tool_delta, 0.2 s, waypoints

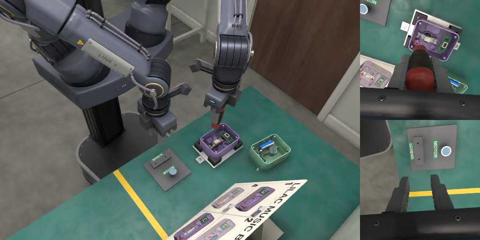R -39 662 472, 0 100 1, 64 1 -77, 30. L 132 624 523, 0 100 0, 58 0 82, 29. Base. Camera 1624, 3 78 63, 100 -4 0

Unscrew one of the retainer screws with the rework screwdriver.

R500500500 L500499503500501435471 B500500500
